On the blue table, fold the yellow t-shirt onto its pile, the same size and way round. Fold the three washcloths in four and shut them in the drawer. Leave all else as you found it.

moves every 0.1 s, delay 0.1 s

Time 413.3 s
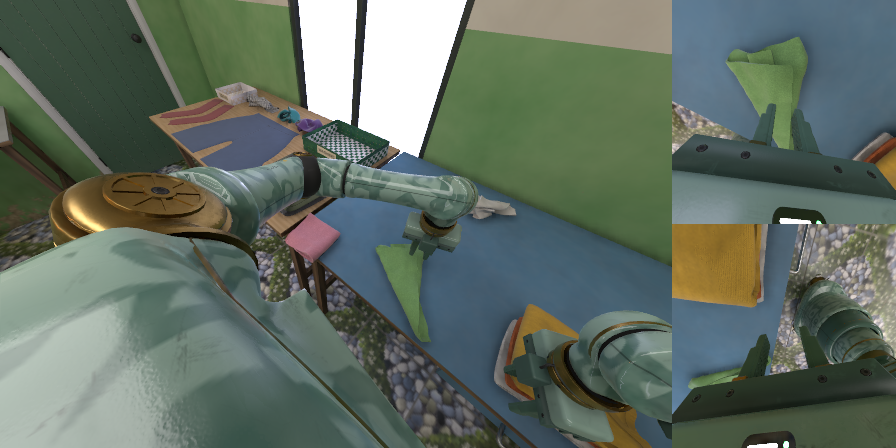C549 R575616265500600500469500405043e612554200 L555623335504600509593499464024e483570348 E552549

R474517534501486500500 L503505526497484499500
R475518534501487500500 L503506524498485499500
R475519534501488500500 L504506521498486499500
R476519533501488500500 L503506519498487500496
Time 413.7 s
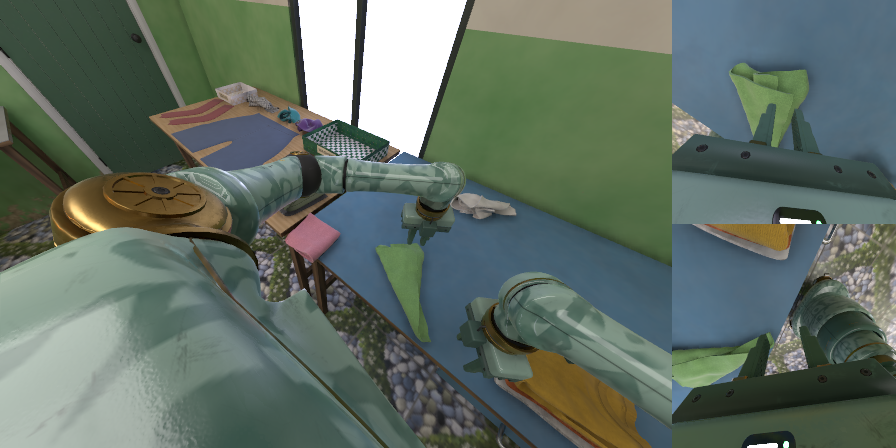C549 R564624280500600499489499401043e604560218 L557625346504600505599497487024e482570348 E552549

R482515525501491500500 L502505514499490500500
R489509516501495500500 L502503509499494500500
L501501503500497500500
R499500501501499500500
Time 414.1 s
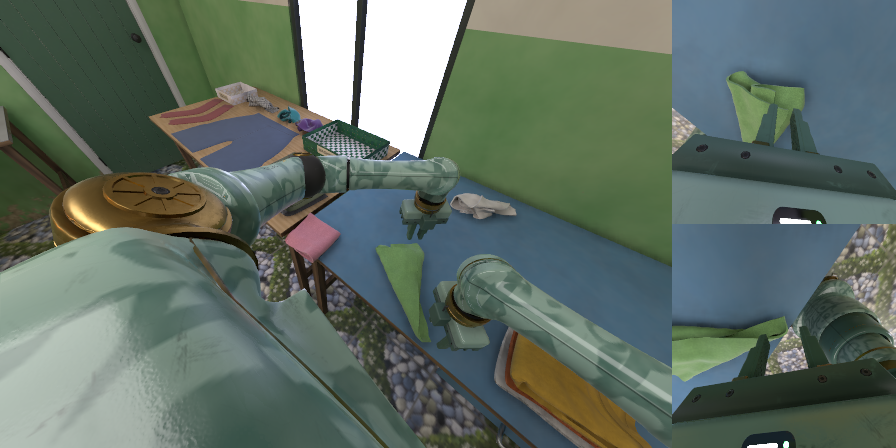C549 R557630290500600499501499400043e595565228 L558627352503600502600497500020e484570348 E552549

R500500500
hold
hold
R500500499500498500500 L500500499499497500500
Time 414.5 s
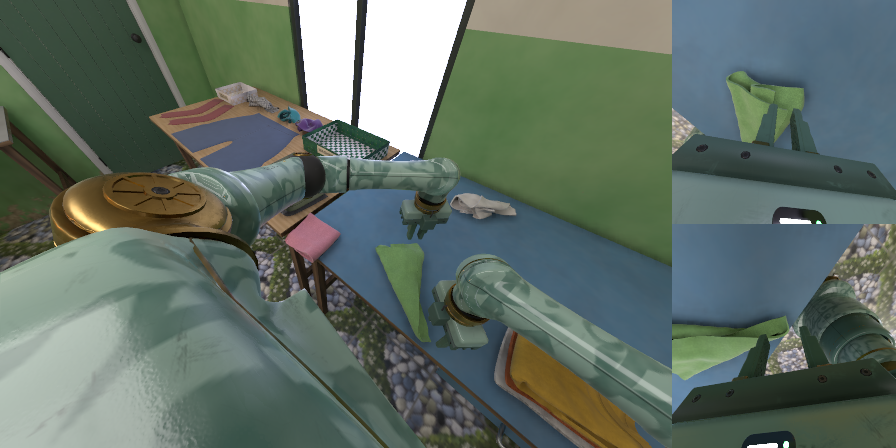C549 R557630290500600500501500400043e595566229 L558627352503600503600497501020e484570348 E552549

R500500499500495500500 L501500498499493500507
R500500499501493500500 L501500497498489501500
R500502499501491500500 L501501496498486502504
R500503499501489500500 L501502496498485502500
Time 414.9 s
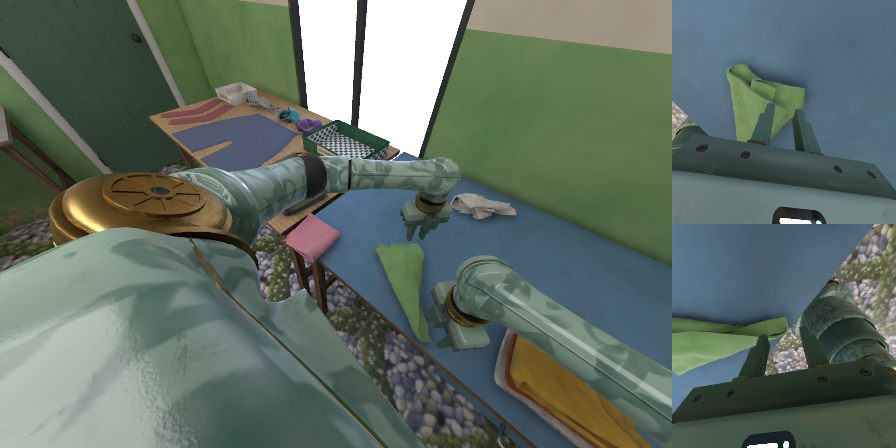C549 R557630290500600501510501400043e595566228 L559628351502600501599498513031e485570347 E552549

R501504500501489500500 L501503496498485503500
R500506500501489501500 L501504496498485503500
R500507499501489501500 L501505496498485503500
R500509499501489500500 L501506496497486503500
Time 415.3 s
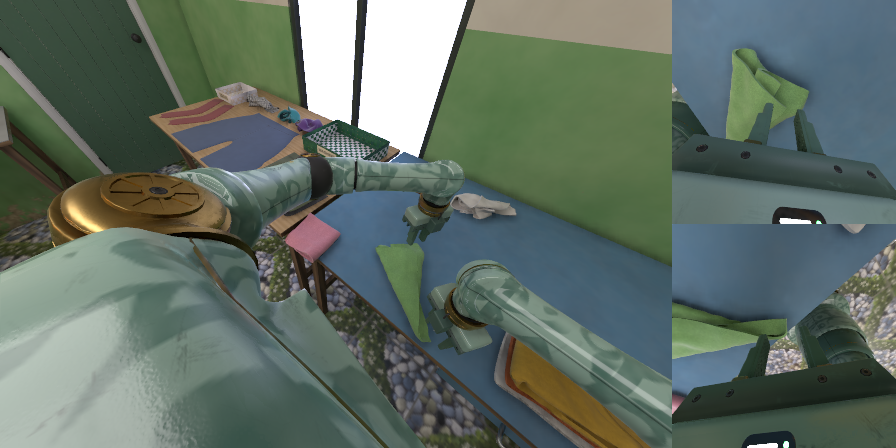C549 R557633289499600501527502404043e595568227 L559630349498600498593503536031e488570346 E552549

R500510500501489500500 L501508496497486503505
R499512500501489500500 L500510496498485504500
R499514500501490500500 L500512496498485504500
R499517499501491501500 L500516495498487504500
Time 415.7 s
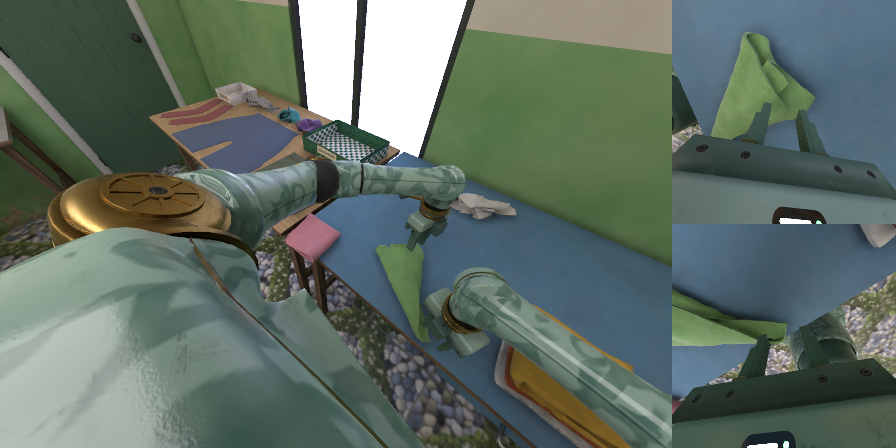C549 R557638289499600502542503409043e594572226 L559634348493600493582510556036e491571345 E552549

R500520499502492501500 L499519496498490504500
R501516500501494500500 L500516497499493502500
R500510500501497500500 L500510499500496501500
R499505500501499500500 L499504499500498501500
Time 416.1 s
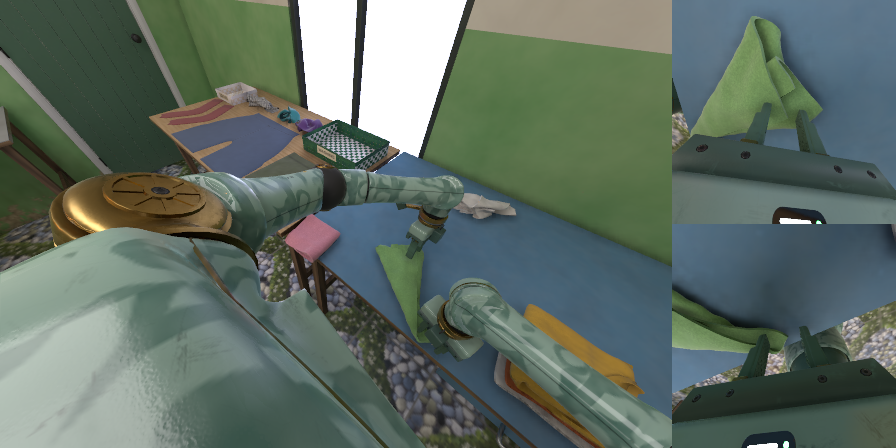C549 R557645290498600503552504415043e592577224 L559641346490599489573515566036e494573342 E552549

L499501499
L500500500
hold
L500500500500500500494
L501500500
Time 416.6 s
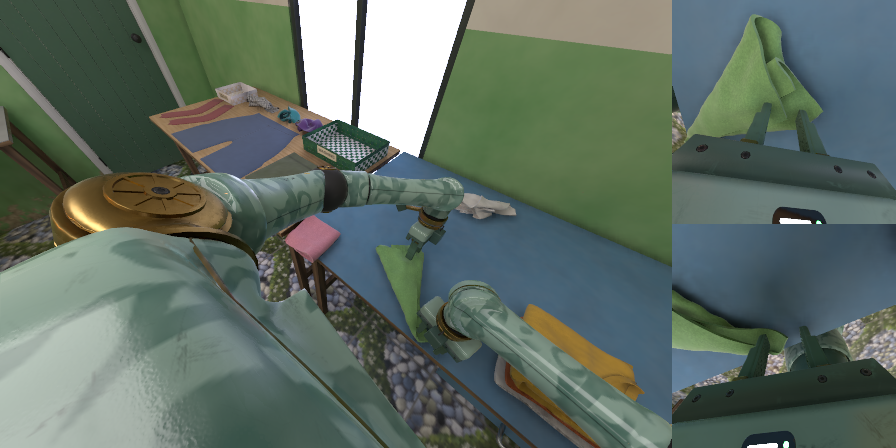C549 R557646290498600504552505415043e591578224 L560642346489599489572516567036e495574341 E552549

L501500501500500500494
L502500502
L502500502500500499495
L502500501
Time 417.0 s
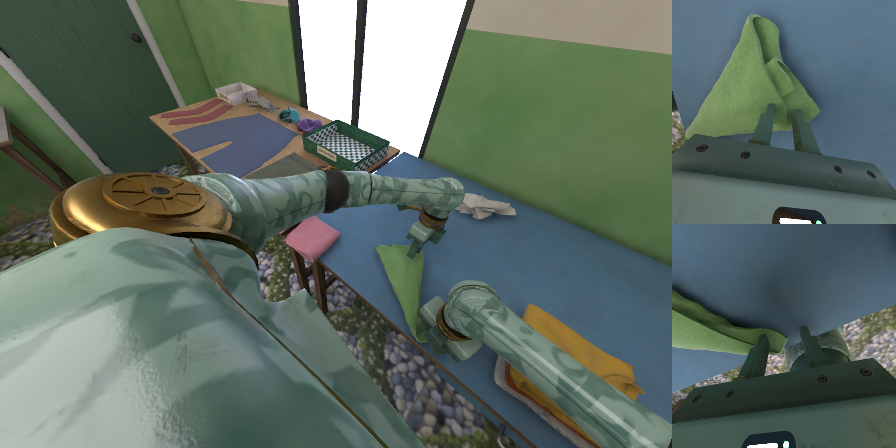C549 R557646290498600504552505415043e592578224 L560642347489599489572516567020e496574341 E552549

L502500501500500500494
L502500501
L502500501500500500496
L502500502
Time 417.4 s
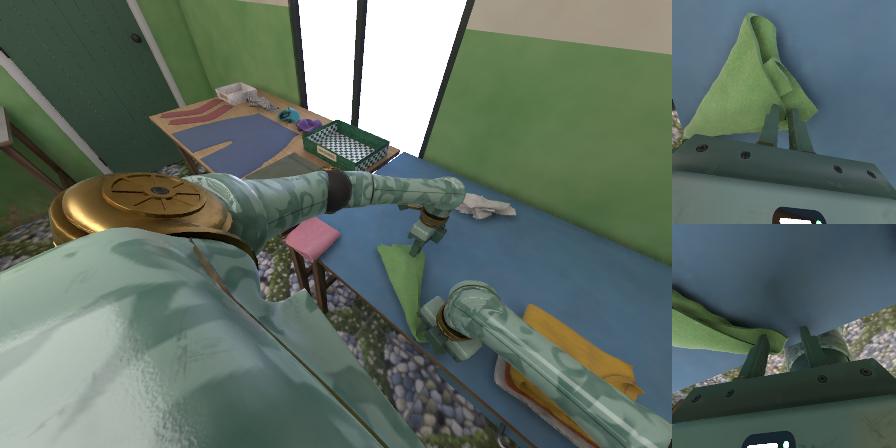C549 R557646290498600504552505415043e591578224 L561642348489599488572516567010e497574340 E552549

L502500502500500500497
L502500502
L502500501501500500495
L502500501
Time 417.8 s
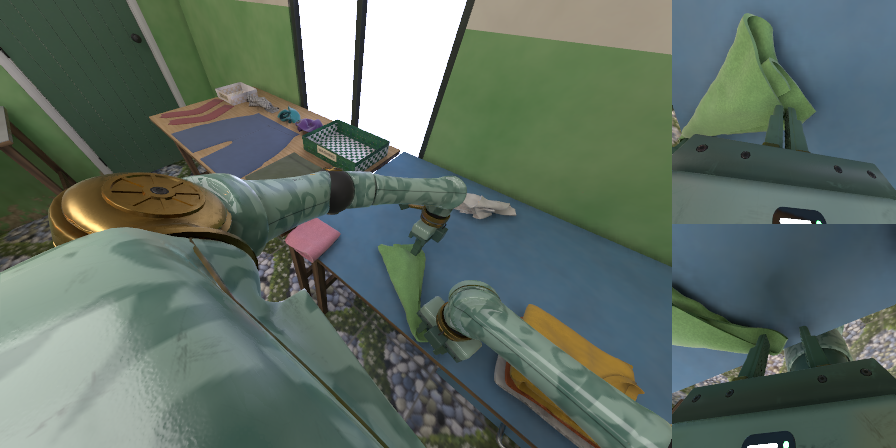C549 R557646290498600504552505415043e591578224 L562642348489599488572516567002e498573340 E552549

L502500502
hold
hold
hold
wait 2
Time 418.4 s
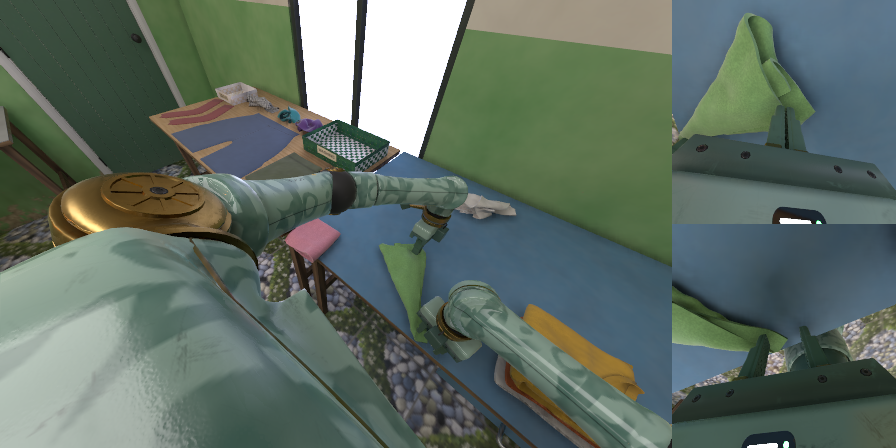C549 R557646290498600504552505415043e591578224 L563642349489599489572515567002e499573339 E552549

R500501500
R500504500
R499505500
R500505500
R500506499
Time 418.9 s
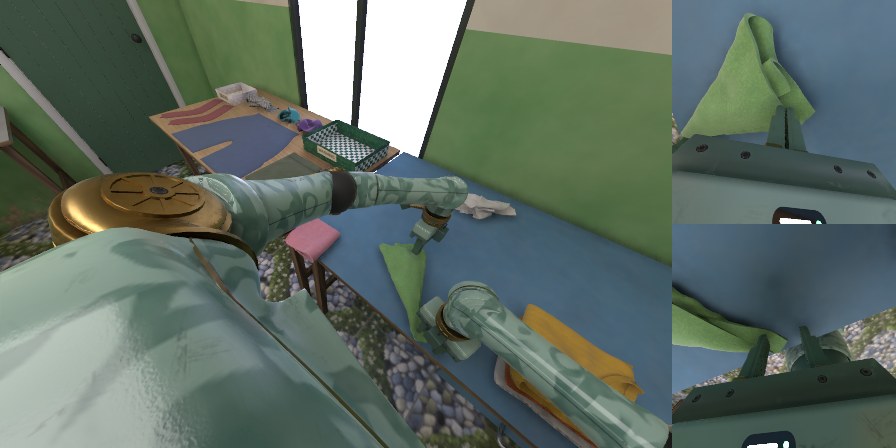C549 R557647290498600504552505415043e591578224 L563642349489599489572515567002e499573339 E552549

R500506499
R500506499499500499494
R500505498
R501504497498500499495
